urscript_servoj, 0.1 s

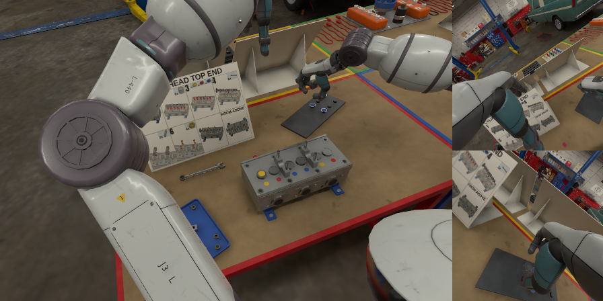R joints 136 53 -94 92 82 -62 25, 866 -273 130, -1 0 -100, 96 29 -1, 13, tips 24 35 133, 26 82 135, 8 54 93. L joints 157 22 -87 79 86 -91 57, 804 -16 438, 0 0 -100, -100 0 0, 119, tips 22 14 152, 30 -130 154, 6 -130 154. Torso joints 323. Base. Camera 169 248 752, 66 -16 -73, -32 -94 -9
servoj([2.3649, 0.9330, -1.6331, 1.6107, 1.4322, -1.0767, 0.4430]) # right
rq_move(227) # right
set_thumb([0.024, 0.035, 0.133]) # right
set_index([0.026, 0.082, 0.135]) # right
set_middle([0.008, 0.054, 0.093]) # right
servoj([2.7333, 0.3820, -1.5131, 1.3836, 1.4938, -1.5853, 0.9989]) # left
rq_move(0) # left
set_thumb([0.022, 0.014, 0.152]) # left
set_index([0.030, -0.130, 0.154]) # left
set_middle([0.006, -0.130, 0.154]) # left
set_torso([0.323])
set_base([0.000, 0.000, 0.0000])

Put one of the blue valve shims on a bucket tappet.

servoj([2.3560, 0.9401, -1.6275, 1.5696, 1.4216, -1.0818, 0.4441]) # right
set_thumb([0.024, 0.034, 0.133]) # right
servoj([2.7328, 0.3805, -1.5135, 1.3817, 1.4935, -1.5850, 0.9983]) # left
set_base([0.000, 0.000, -0.0002])
